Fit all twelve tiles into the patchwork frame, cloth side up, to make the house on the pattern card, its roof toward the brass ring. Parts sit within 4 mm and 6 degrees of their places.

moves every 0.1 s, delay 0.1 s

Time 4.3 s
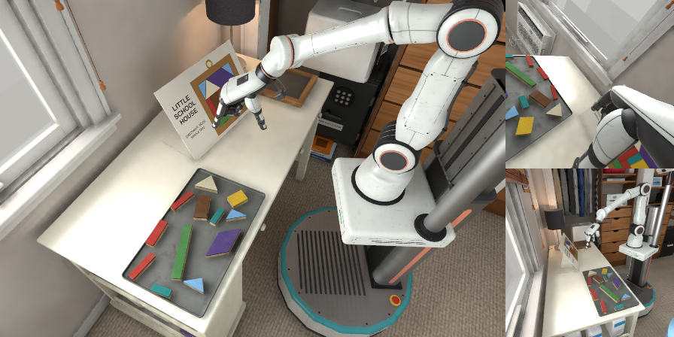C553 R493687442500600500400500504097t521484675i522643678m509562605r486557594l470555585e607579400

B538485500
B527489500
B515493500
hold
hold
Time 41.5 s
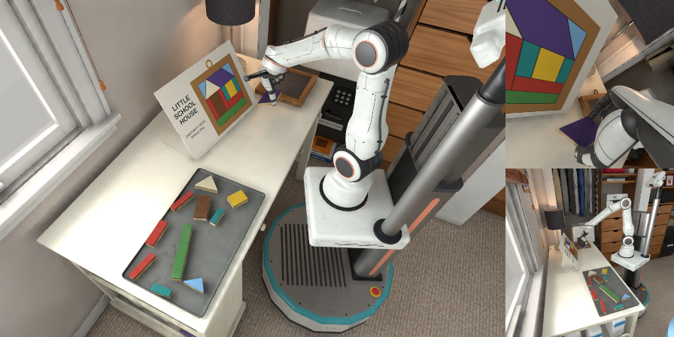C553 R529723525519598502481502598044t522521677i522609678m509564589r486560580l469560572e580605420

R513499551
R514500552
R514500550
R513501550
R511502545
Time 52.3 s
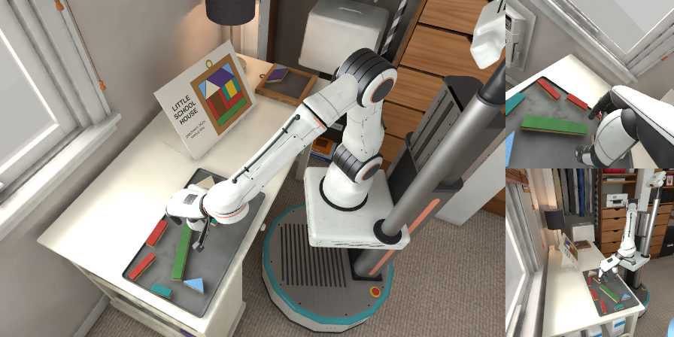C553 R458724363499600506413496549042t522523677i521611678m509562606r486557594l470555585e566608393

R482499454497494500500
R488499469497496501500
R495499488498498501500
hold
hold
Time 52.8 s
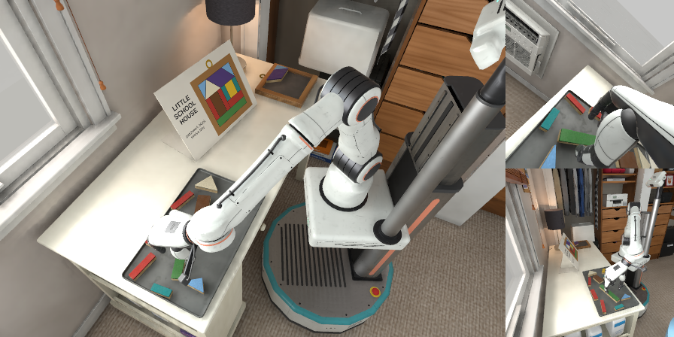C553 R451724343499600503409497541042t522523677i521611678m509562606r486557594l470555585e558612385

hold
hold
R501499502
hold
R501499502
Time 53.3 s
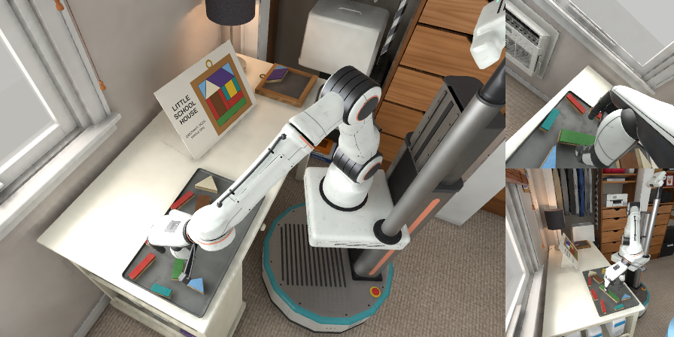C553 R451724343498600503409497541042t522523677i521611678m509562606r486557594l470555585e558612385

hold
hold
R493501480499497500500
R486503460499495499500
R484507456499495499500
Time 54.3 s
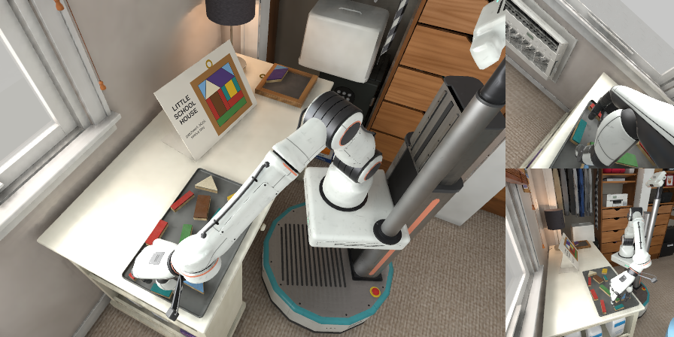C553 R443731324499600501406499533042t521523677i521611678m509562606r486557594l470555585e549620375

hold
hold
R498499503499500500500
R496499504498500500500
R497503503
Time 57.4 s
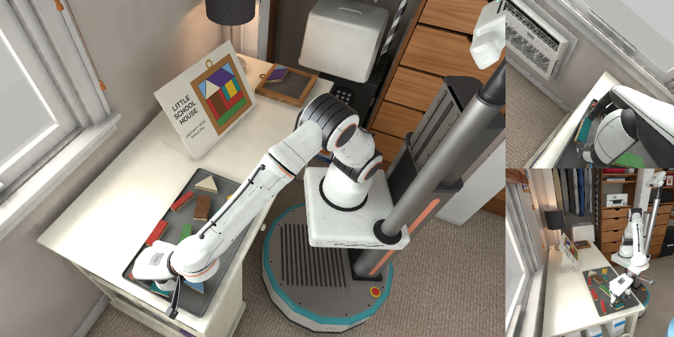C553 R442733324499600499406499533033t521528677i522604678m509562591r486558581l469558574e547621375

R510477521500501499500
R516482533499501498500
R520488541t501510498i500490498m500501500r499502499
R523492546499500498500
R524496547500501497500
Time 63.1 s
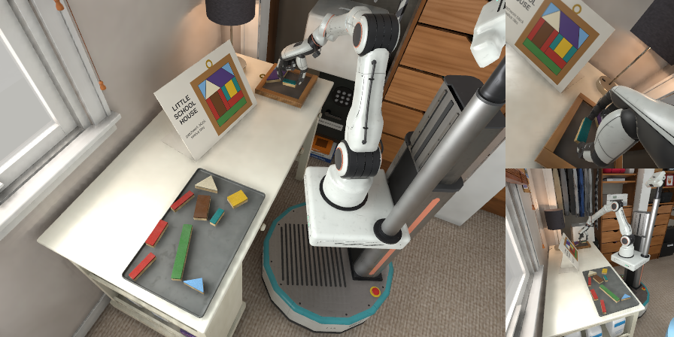C553 R552723548503600498410504543034t521529677i522605678m509564589r485561579l469559573e587613448

Rt502511498
R499499499
hold
R504499508
R514500527500500501500
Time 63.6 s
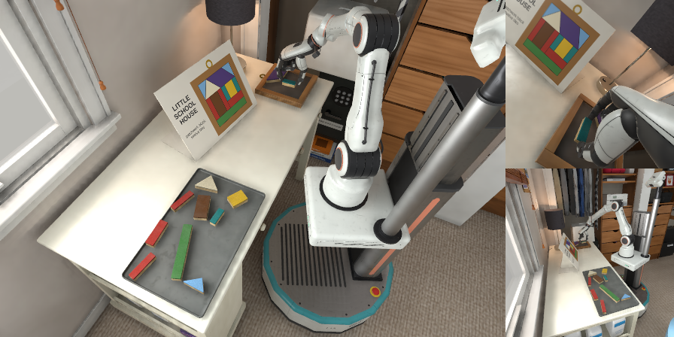C553 R552723548503600498410504543034t522529677i522605678m509564589r485561579l469559573e587613448

R521501541500500502500
R524502546501501502500
R522503544502501502500
R519504537
R516506530502501501500
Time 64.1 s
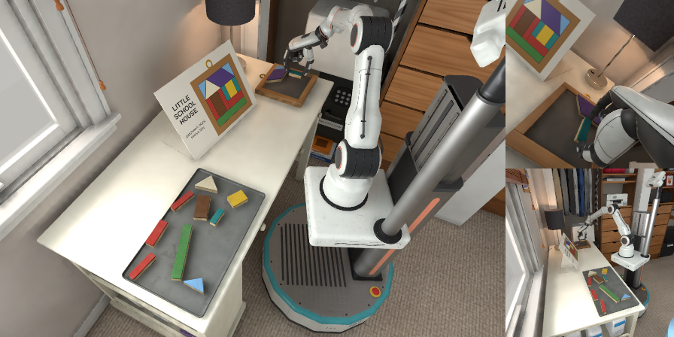C553 R562724568500600498410501543034t522529677i522605678m509564589r485561579l469559573e590623464

R510508520
R505507511
R502503504
hold
hold
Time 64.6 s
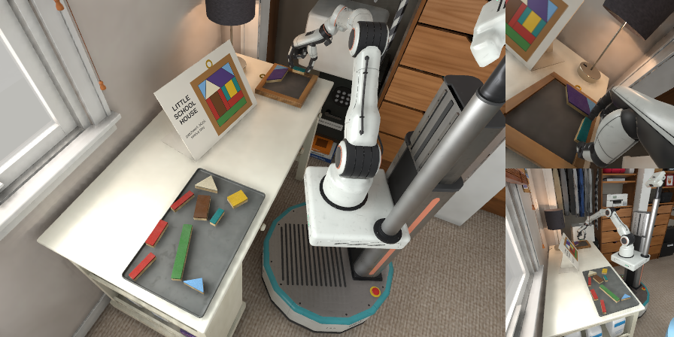C553 R567727578499600499410500544034t522529677i522605678m509564589r485561579l469559573e593631472

hold
R499500499t500510498
R499502500
R499507500
R500512499
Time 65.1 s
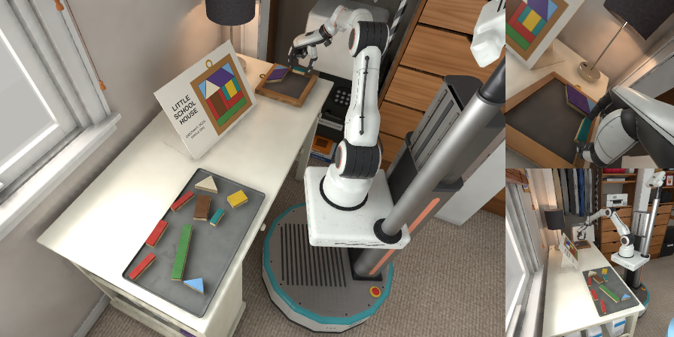C553 R567728578500600499410500544034t522529676i522605678m509564589r485561579l469559573e593631472

R500512498
R500509499501500500500
R500504501
R501502502
hold
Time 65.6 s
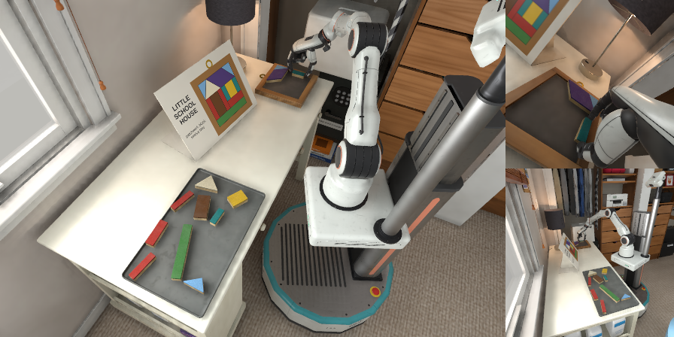C553 R567733579500600500410500544034t522529676i522605678m509564589r485561579l469559573e593632473

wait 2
Rt499505499i500495499
Rt499500500i500499500l500500501
Rt500499500i500501500l500500501
Rt500499500i500502500l501500500
Rt500498500i500503500l501500500
Rt500497500i500503500
Rt499496500i499504500
Ri499504500
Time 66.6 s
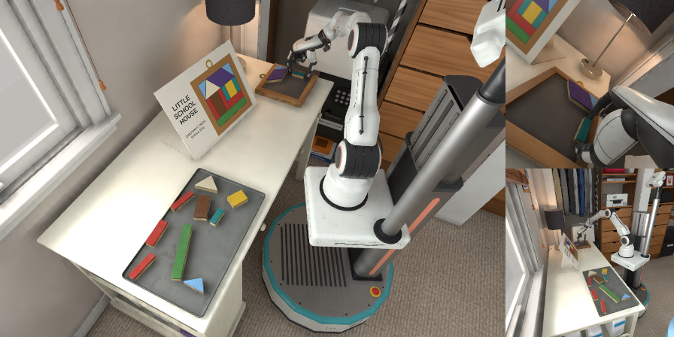C553 R567733579499600500410500544038t524527676i523607678m509564589r485561579l469559573e593633474

Ri499504500
Rt498498500
Ri499503500
hold
R501498499502500503500r501500500l499500500
R502496498505500509500
R503495496507500513500
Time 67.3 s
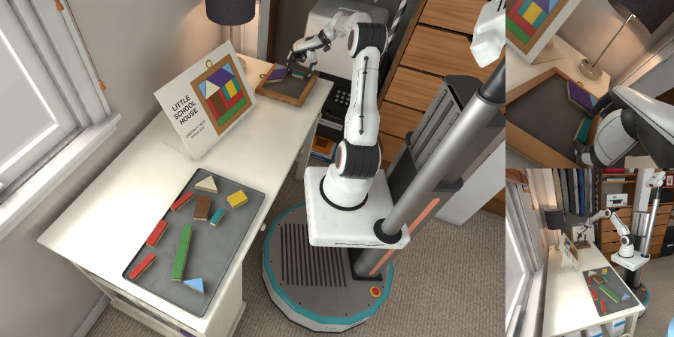C553 R567733579498600501410498543043t524523676i522612678m509564589r486561579l468559573e593633473

R502495495507500514500t498500500i500498500r499500500l501500500
R498496497505500511500
R492497502m500499505r499499502l501500502
R487499506i500499500m500498510r501495505l502498506
R486500506500500500500m500498509r500497508l502498506
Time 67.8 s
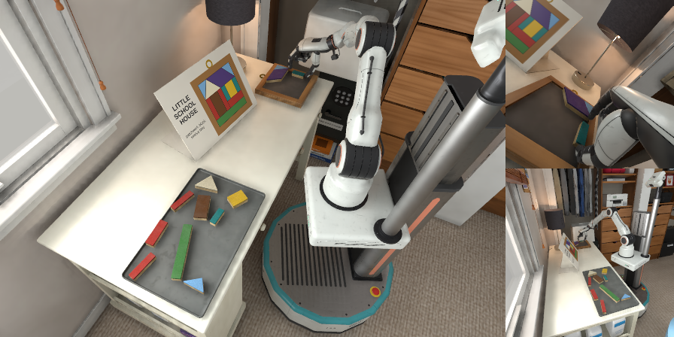C553 R565731579479597510412477542043t522522676i522610678m509564590r485561580l468559573e597631472

R489500505m500499506l501498505
R493499503r500501504l500500502
R496499501t500501500l501499502
R498499500
Rr500500501
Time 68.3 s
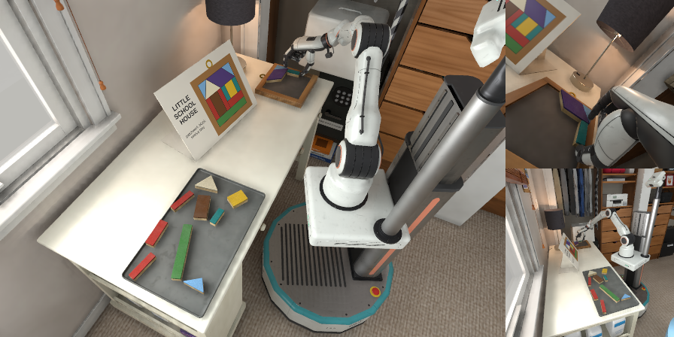C553 R561731582479597510412477542042t522522676i522610678m509562600r486558589l469556580e595633473

Rt499501500
hold
R500496498
R502490498
R502485497
R501482497500501500500m500500502r500500502l500500501
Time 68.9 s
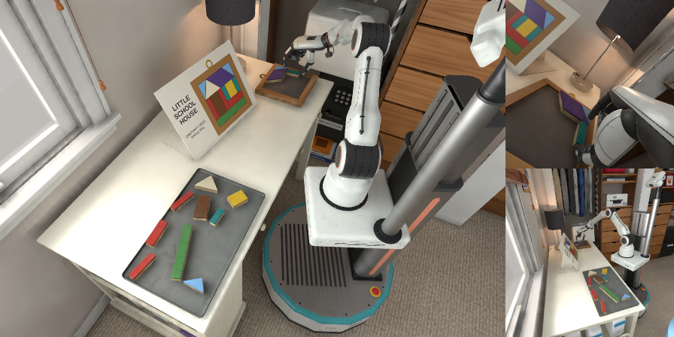C553 R561729581479597510412477542041t522523677i522610678m509562600r486558589l470556581e596632473

R496484492500503499500t500499500m500500504r500500503l500500502
R491489484499506497500r500500503l500500502
R485494474497509496500m500500503r500500502l501500502
R482496467497512495500
R480496462497514494500r500500501
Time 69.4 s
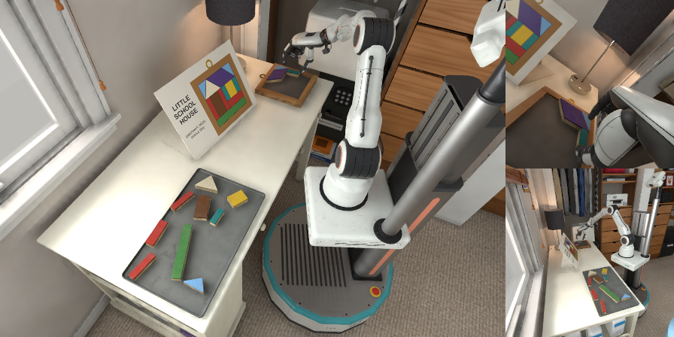C553 R558723575483598510416480550042t521523676i522610678m509562605r486557593l470556584e593623463

R479496459496514494500
R478497457495515494500
R478497457495515494500
R479497459495514495500
R482497464495513496500
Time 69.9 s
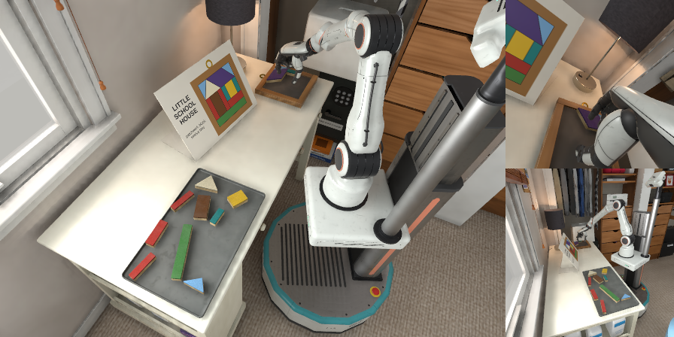C553 R547722553495600506433492574042t521523676i522610678m509562605r486557594l470556584e586610440

R485498469496511497500
R485498470496510497500
R485498469496510497500
R486498471496510498500
R486499470496510498500
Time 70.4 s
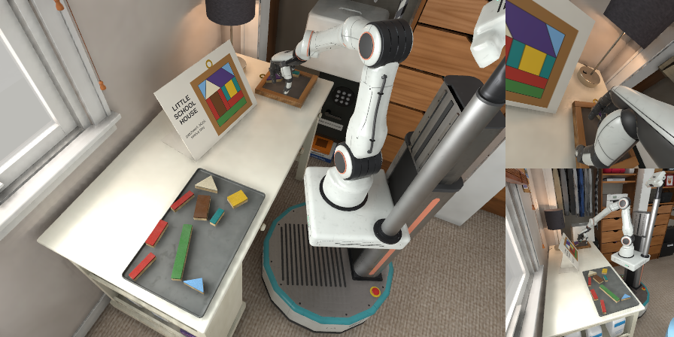C553 R539721535500600499451501587042t521523676i522610678m509562605r486557594l470556584e584605424

R487499469496510498500
R487499469496511498500
R486499466496512499500
R484499463496513499500
R484499459496514499500
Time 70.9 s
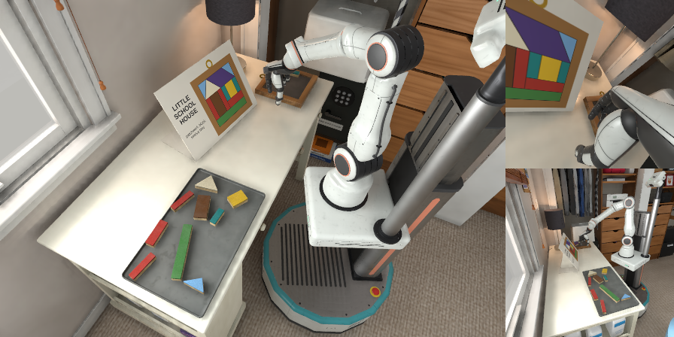C553 R531721517501600493470507595042t521523676i522610678m509562605r486557594l470556584e586604413

R483499456496516499500
R483500453497516499500
R483500453497515499500
R483501451497516499500
R484501452497516500500
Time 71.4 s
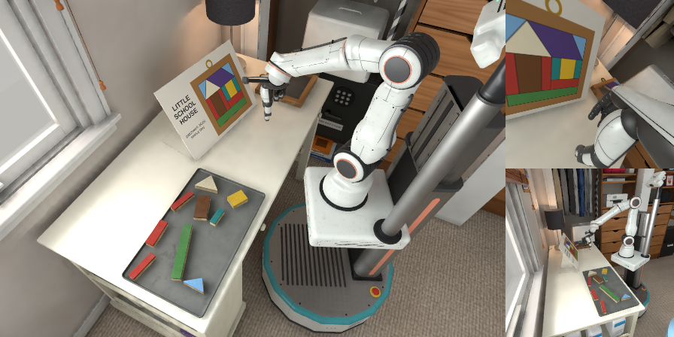C553 R522720493499599489499510599042t521523676i522610678m509562605r486557594l470556584e592604404

R485502451497516500500
R485502450497516499500
R485502449498515499500
R485502449498515499500
R485503448498516499500
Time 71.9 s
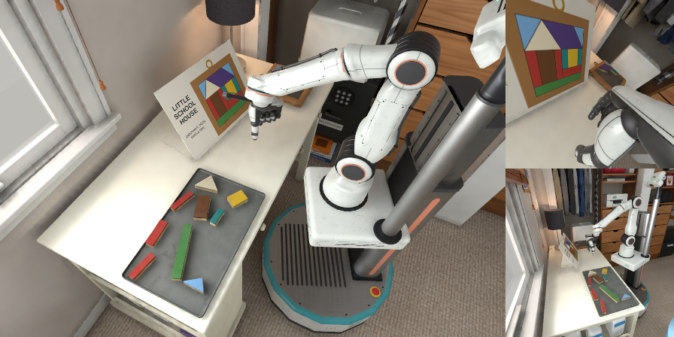C553 R513721467495599491528510595042t521523676i522610678m509562605r486557594l470556584e594604406

R485503447499516499500
R486503447499516499500
R486503447499516498500
R486503447499516498500
R486504447499516498500
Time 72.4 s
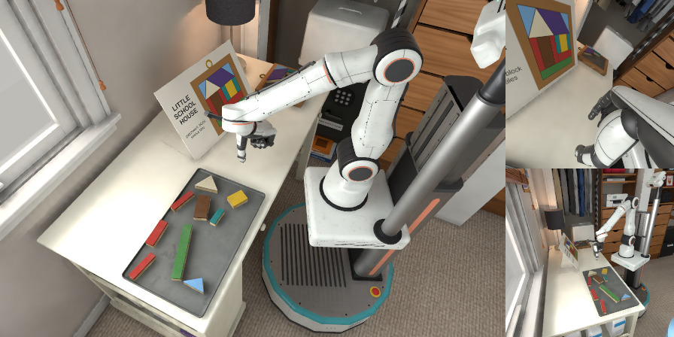C553 R505722439493600496556507582042t521523676i522610678m509562605r486557594l470556584e583604408

R487505447499516497500
R486506445499516497500
R487509449499515497500
R490514457499513497500
R492517468498510498500
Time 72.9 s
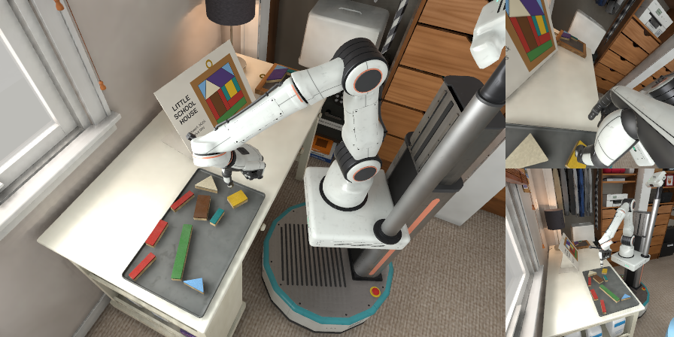C553 R497724411497600502578502563042t521523676i522610678m509562605r486557594l470556584e563608402

R496516481498505499500
R499512491498502500500
hold
hold
hold
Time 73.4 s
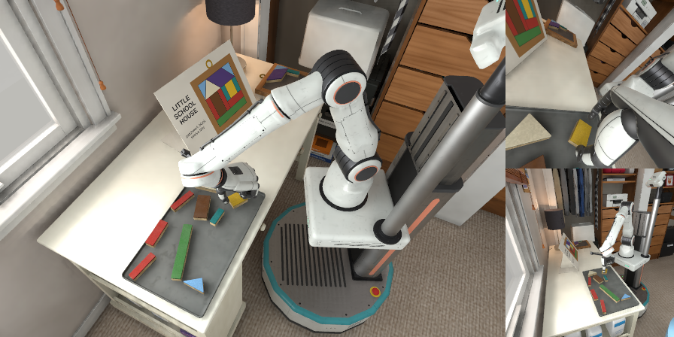C553 R495732402499600502584500555042t521523676i522610678m509562605r486557594l470556584e553611399

hold
hold
R502500501
hold
hold
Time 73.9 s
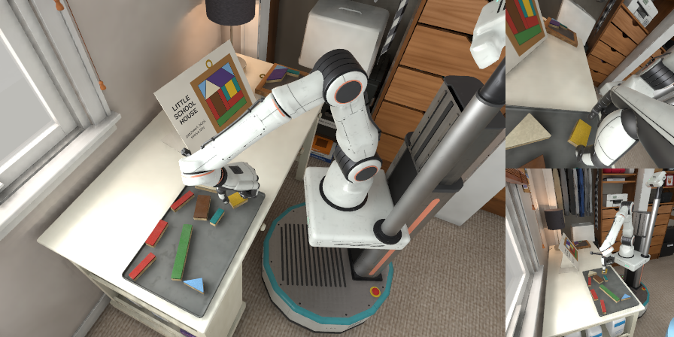C553 R495732402499600501584500555042t521523676i522610678m509562605r486557594l470556584e554611399

hold
R501503501499501500500
R501507502
R501510502499500499500
R500512501
R501511500
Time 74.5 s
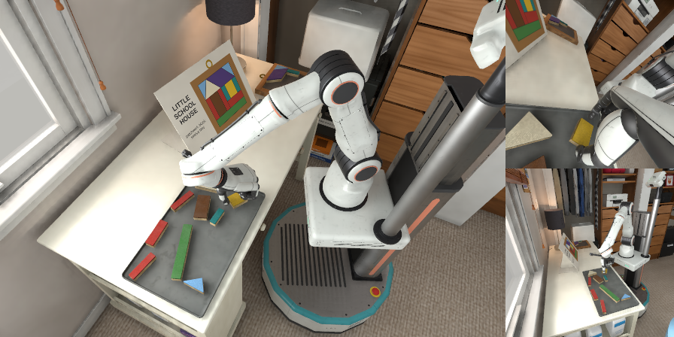C553 R495735402500600500584500554042t521523676i522610678m509562605r486557594l470556584e552612399

R501508500
R501503501
hold
hold
Rt500504500i500497500
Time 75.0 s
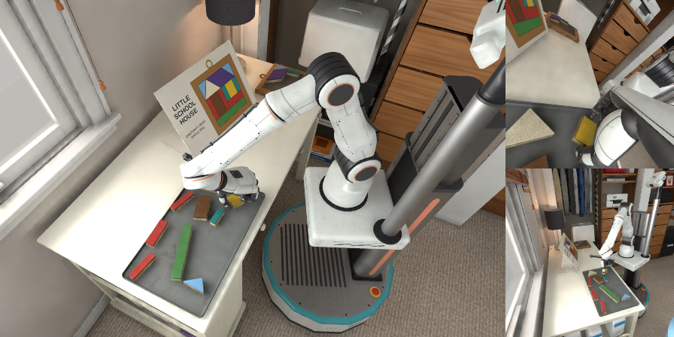C553 R495738402500600500584500554042t521523676i522610678m509562605r486557594l470556584e550613398

Rt500506500i500495500
Ri500495500
Rt500505500i500495500
Rt500501500i500498500
Rt500505499i500495499m500500498r500500498l500500498
Rt501508499i501491499m500499495r500500496l500500496
Rt501510498i501491498r500500496l501500496
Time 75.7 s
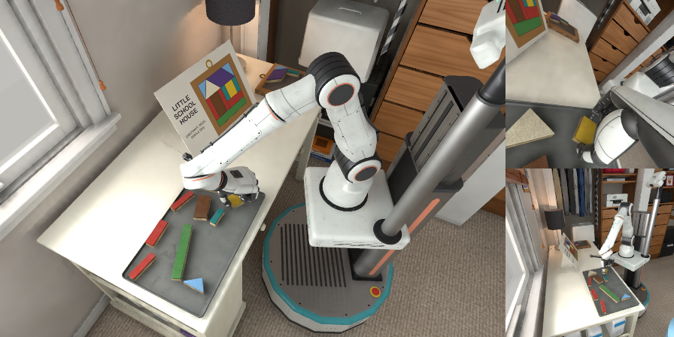C553 R495738402500600500584500554034t521528676i522605678m509562604r486557592l470556583e550613398

Rt501511499i501490499m500500495r500500496l501501496
Rm500500495r500500496l501501496
Rt500510499r500500496
Ri501489498m500500496r500501496l500501497
Rm500500496r499501496l500501497
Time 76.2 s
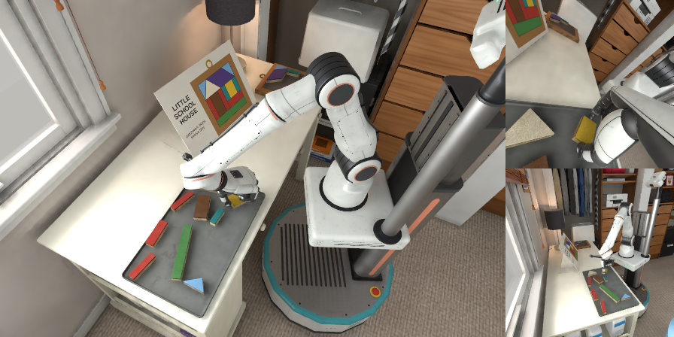C553 R495738402500600500584500554033t522529677i522605678m509561596r486557586l470557577e550613398

R501499500
R501491500m500501496r499501497l500501497
R501481501
R501475503500499501500
R504475508500497501500m500502498r500502498l500501499
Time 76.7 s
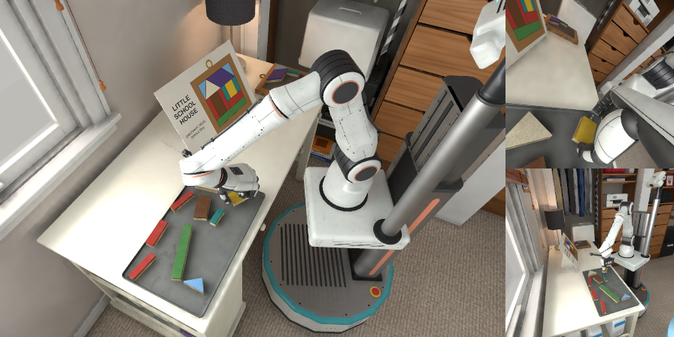C553 R495733402499600500584501554033t521529677i522604678m509562590r486559581l469559573e553612399

R509478521499493501500
R514482534499488501500
R518488543499485501500
R519493547499484502500
R520496549499483502500
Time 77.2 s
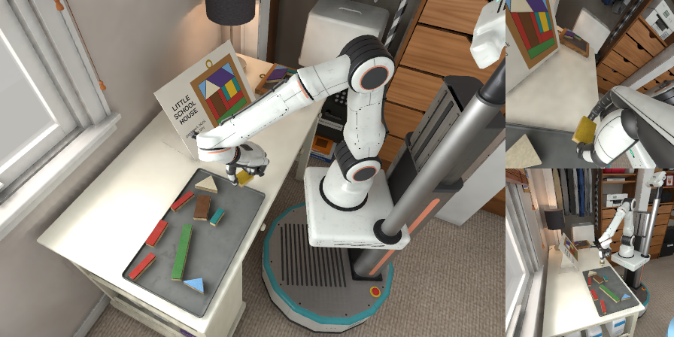C553 R502724418497600496571505570034t521529677i522604678m509564589r486560579l469559572e569606404

R520497549499483501500
R520498549499483501500
R519499549500483501500
R519499549500483501500
R520499549500483501500
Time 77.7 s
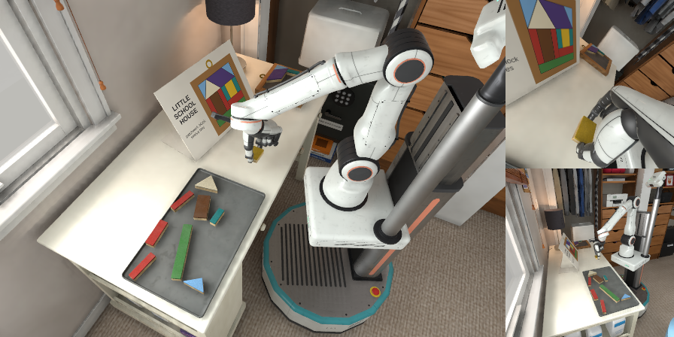C553 R512723444496599490544510589034t521528677i522604678m509564589r486560579l469559572e590604408

R519498548501483501500
R519499548501483501500
R519499549501483501500
R519499548502484501500
R519499548502483500500
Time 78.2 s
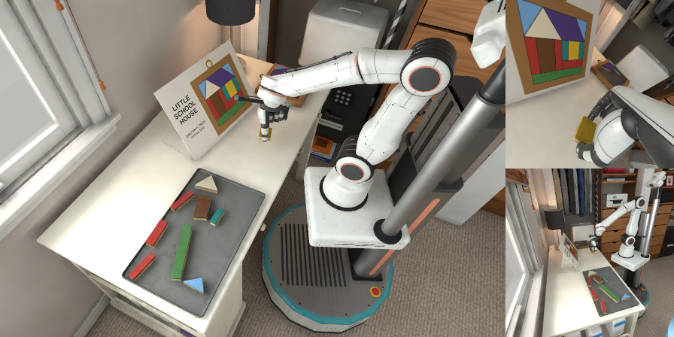C553 R523722471498599486513514598034t521528677i522604678m509564589r486560579l469559572e602605401

R518499547502483500500
R518499549503483501500
R518499547503484501500
R518499543503485500500
R516500539503487500500
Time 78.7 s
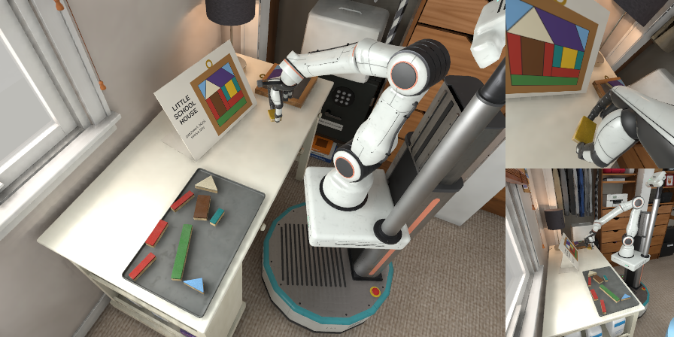C553 R533722496502599486480514597034t521529677i522604678m509564589r486560579l469559572e595604399

R515500538503488501500
R514499537503488501500
R514499536503488501500
R515500536503488501500
R514500535503488501500
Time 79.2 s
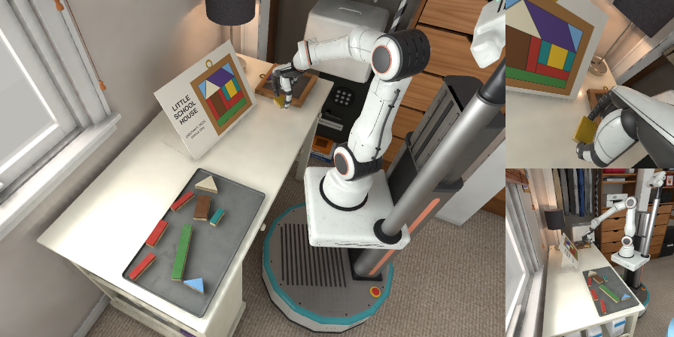C553 R541722516505599490457511590034t521528677i522604678m509564589r486560579l469559572e588604410

R514500534503488502500
R515500537503487502500
R516501541503486502500
R517501543502485502500
R519501546503484502500
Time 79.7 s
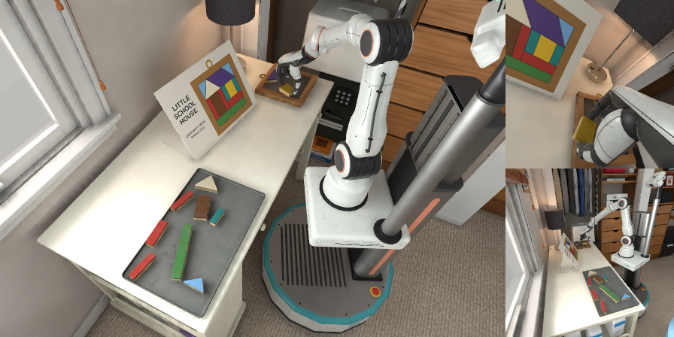C553 R549723537504600495435507576034t521528677i522604678m509564589r486560579l469559572e585606427

R519501547503484503500
R519502546503484503500
R518503543503484503500
R516505537502486503500
R513507529502490502500
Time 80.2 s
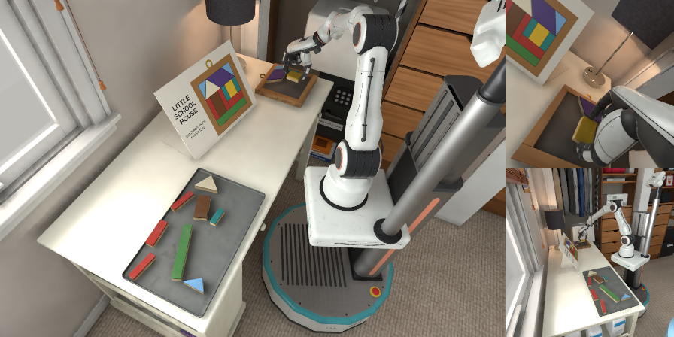C553 R559724562501600499415501552034t521528677i522604678m509564589r486560579l469559572e588616453

R508509519501494501500
R503506509501497501500
R501503503
R500500499501500500500
hold
